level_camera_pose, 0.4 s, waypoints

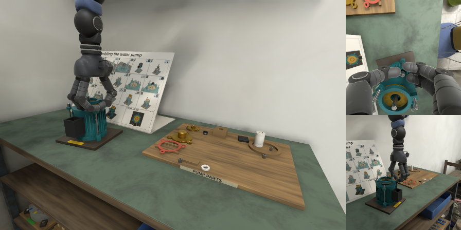R -252 173 564, 0 100 -1, -57 -1 -82, 8, tips 0 -17 159, 15 9 157, -15 18 161. Base. Camera 303, 1 30 95, 100 -4 0
R437543391500600499443499418008t500500500i500500500m500500500 B500500500

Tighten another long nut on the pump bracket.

R438543392500600499471499404010t500501500i500506502m500499500
